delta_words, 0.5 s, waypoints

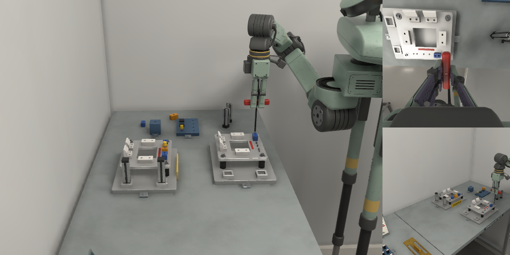R 210 494 1327, 0 100 0, -5 0 100, 14. Base. Camera 669, 0 40 92, 100 1 0

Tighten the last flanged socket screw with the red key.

R down 8 ccw 30 close 14 B500500500
